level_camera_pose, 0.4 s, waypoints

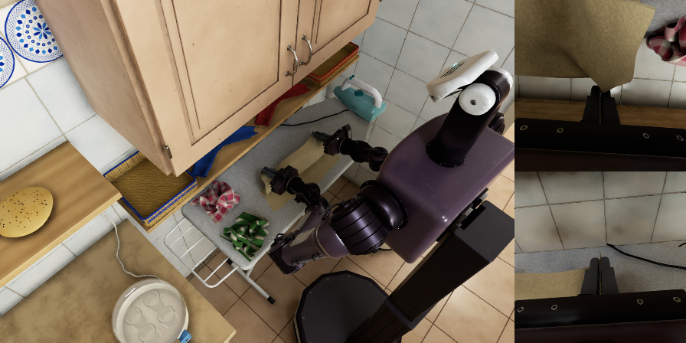R 232 1139 1004, -71 26 66, 68 0 73, 3. L 16 1137 820, -71 26 65, -68 0 -74, 2. Base. Camera 2140, -1 81 58, 100 2 0
R558785501429526566568500573003 L504784455429526565432500426002 B500500500

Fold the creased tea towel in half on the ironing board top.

R552783507430529565568500573005 L498782461430530565432500426000
